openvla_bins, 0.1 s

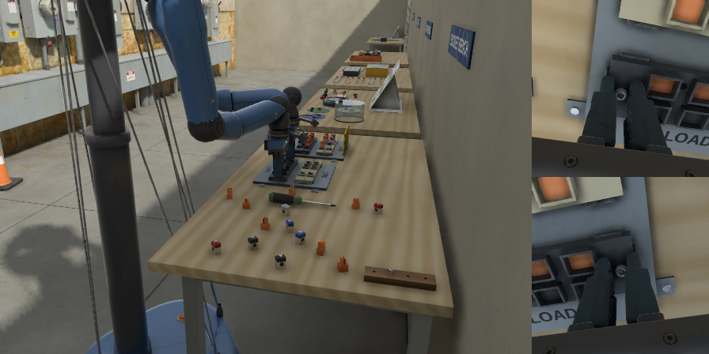R 43 -16 1570, 0 94 34, -26 33 -91, 14. L 90 -77 1741, -1 94 34, -25 33 -91, 14. Base. Camera 564, 0 -94 -34

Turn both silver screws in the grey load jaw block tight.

128 128 128 128 128 128 1 128 128 128 128 128 128 0 128 128 128
